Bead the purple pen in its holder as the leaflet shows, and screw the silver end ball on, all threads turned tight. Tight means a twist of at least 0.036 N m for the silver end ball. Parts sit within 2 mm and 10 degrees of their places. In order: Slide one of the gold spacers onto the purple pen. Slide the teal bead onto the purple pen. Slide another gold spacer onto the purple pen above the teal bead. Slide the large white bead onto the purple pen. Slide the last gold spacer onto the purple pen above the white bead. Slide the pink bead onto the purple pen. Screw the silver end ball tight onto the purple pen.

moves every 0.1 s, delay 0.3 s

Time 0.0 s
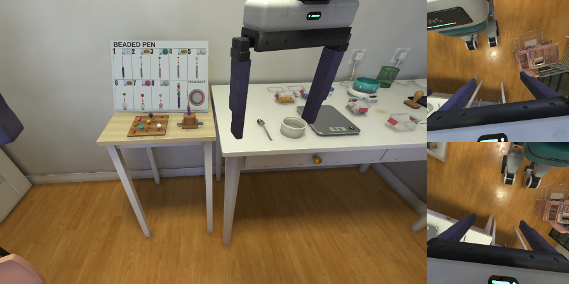C538 R524544317500600500405500468128e593491291 L438523275500600500405500468128e397476216

hold
B503500498
B511500494
B522500489
B533499483
B543499478
B551499474
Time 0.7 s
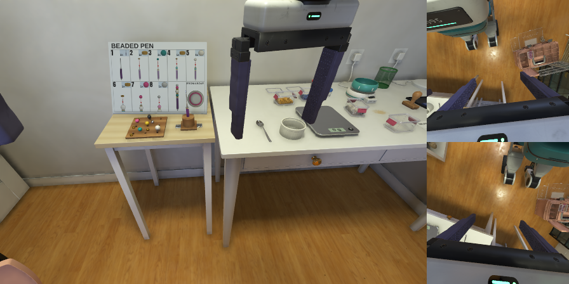C538 R524544317500600500405500468128e593491290 L438523275500600500405500468128e397477215

B557499470
B561498468
L501500501 B563498467
R501500500 B564498466
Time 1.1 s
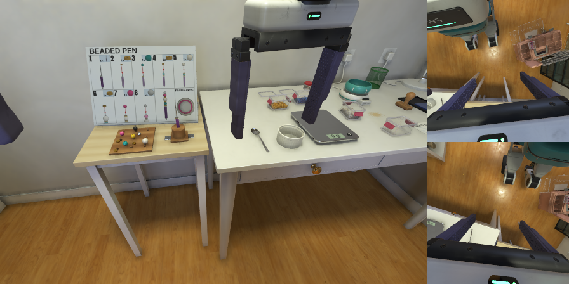C538 R524544317500600500405500468128e593491289 L438523275500600500405500468128e398476212

B563498467
B560498469
B555498471
B548499474
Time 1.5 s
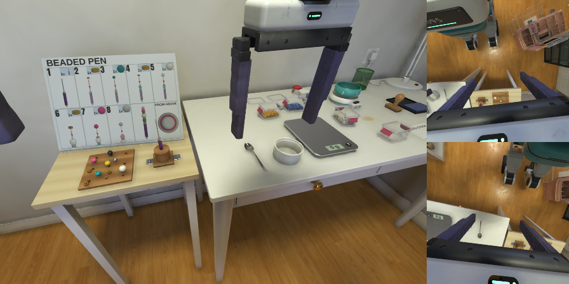C538 R524544317500600500405500468128e593491288 L439523275500600500405500468128e398476211

B540499479
B531500484
R500500499 B521500489
B509500495
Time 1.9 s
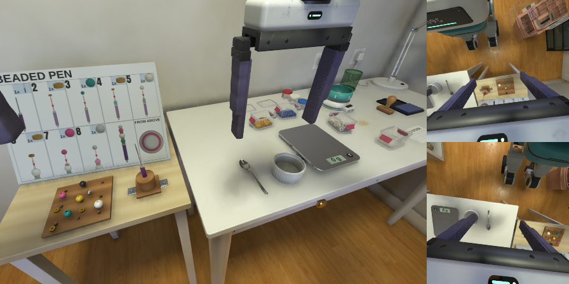C538 R524545317500600500405500468128e593491289 L439523275500600500405500468128e398476213

L500500498
R500499499
hold
hold
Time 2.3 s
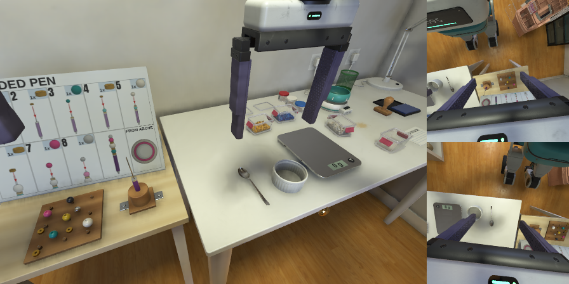C538 R524545317500600499405500468128e593491290 L439523275500600500405500468128e397476216

hold
hold
L495507503500500500460e493507504
L488515506500501500460e485514508
L481522509500503500460
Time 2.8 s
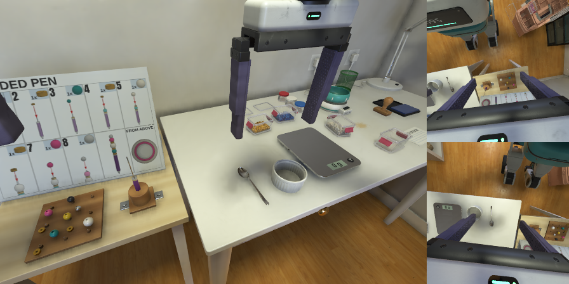C538 R524545317500600500405500468128e593491291 L439523275500600500405500468128e397476216

L477528511500504500500
L474533513500505500460
L471535514500506500460
L472536514500506500460
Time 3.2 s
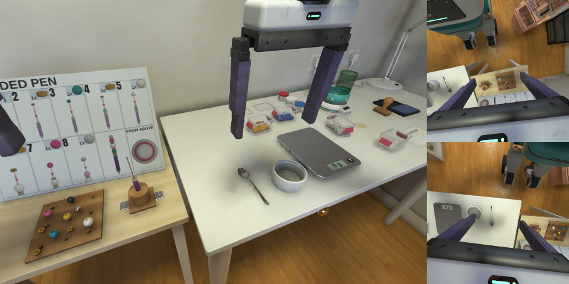C538 R524545317500600500405500468128e593491291 L434529277500600500405500470123e392481218

L473537513500505501460e487517501
L476539512501505501470e488516500
L479540510501506500500e488518501
L482542509500506500500e489519502
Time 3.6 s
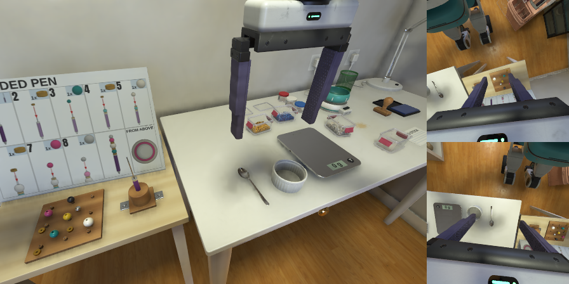C538 R524545317500600500405500468128e593491291 L421544283501600499402500478050e384491220

L485544508500505500500e490519503
L489546506501505500500e491518503
L492546503501506500500e492517504
L496546502500506501500e493516505
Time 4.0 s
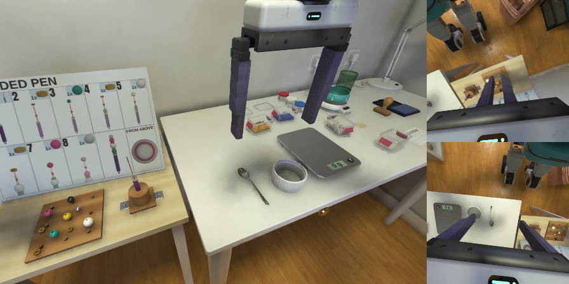C538 R524544317500600500405500468128e593491291 L412562288500600499401500487020e379498221

L498544501500505501500e495515506
L500535500501503500500
L500524500501502500500
L500514500e496512502
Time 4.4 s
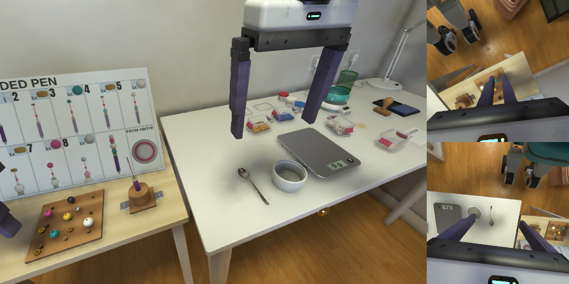C538 R524545317500600500405500468128e593491291 L408583290500600499400500495020e375507223

L500506500e496511501
L500502500
hold
L500500500
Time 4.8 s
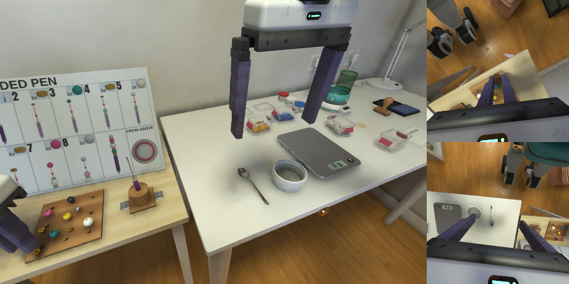C538 R524544317500600500405500468128e593491291 L408595290500600500400500499020e373512225

hold
hold
L500508501
L499515501
L499517501
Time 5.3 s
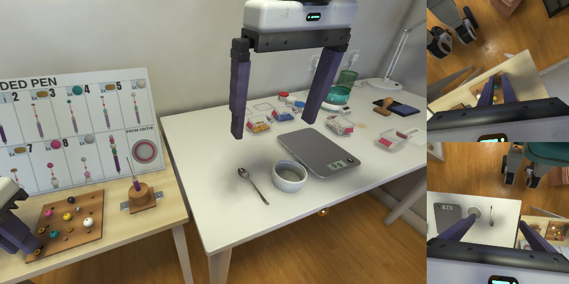C538 R524545317500600500405500468128e593491291 L408596290500600500400500499020e373513225

L500515500
L500512500
L500508500
L500504500
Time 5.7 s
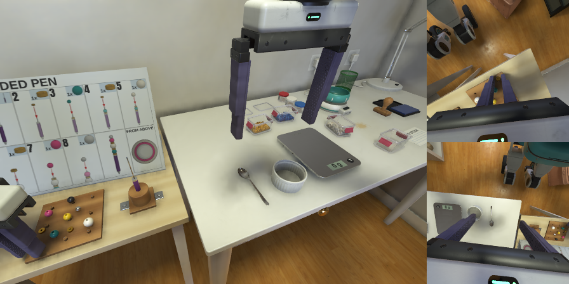C538 R524545317500600500405500468128e593491291 L408602290500600500400500499020e373515226

hold
hold
hold
L500500500500500500496
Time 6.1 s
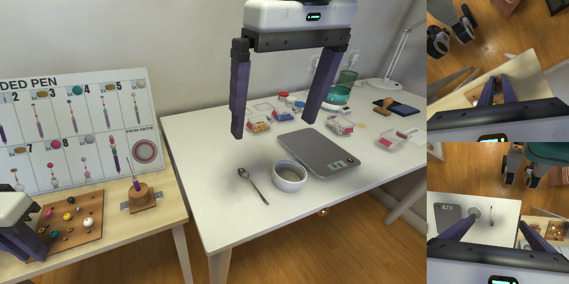C538 R524545317500600500405500468128e593491291 L408605290500600500400500499020e373517227

hold
L500500500500500500496
L500500500500500500496
hold
L500500500500500500497
hold
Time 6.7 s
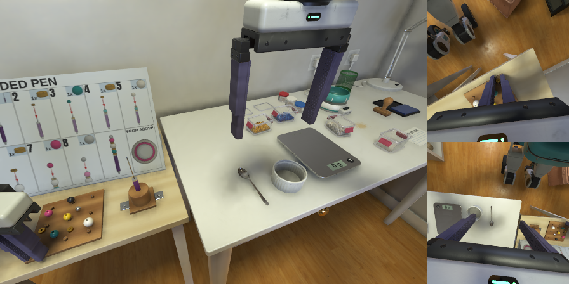C538 R524545317500600500405500468128e593491291 L408605290500600500400500499012e372517227

L500500500500500500497
L500493500500500500497
L501481501
L504470504500500500497e504486499
L510462507e508482504
L517459513e512481511
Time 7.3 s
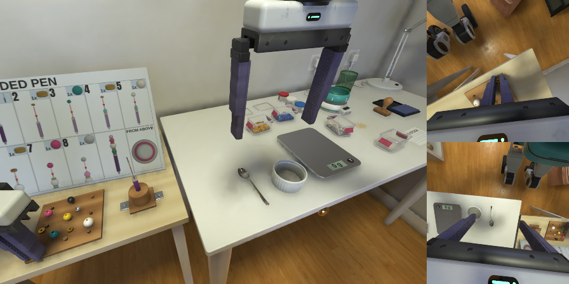C538 R524545317500600500405500468128e593491291 L408604290500600500400500499012e373517226

L523462518e516481519
L528465521e520481524
L531469523e523482526
L533472525e526484527
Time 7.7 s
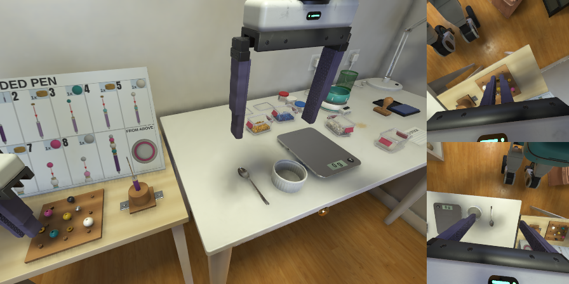C538 R524544317500600500405500468128e593491291 L412588293500600500400500499012e376509228

L534474526e529486528
L535475526e530488527
L534476526e532490526
L534477526e534492525
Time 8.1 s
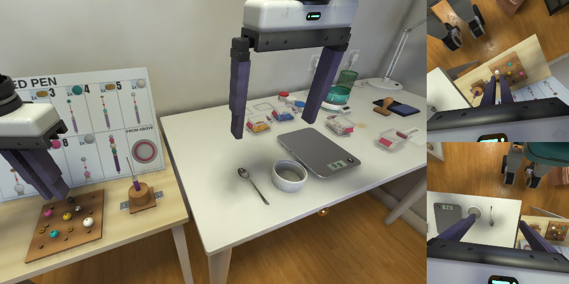C538 R524545317500600500405500468128e593491291 L425573303500600500400500499012e386501240

L535479527e536494524
L530488523e532498521
L522500516e522502515
L512506510
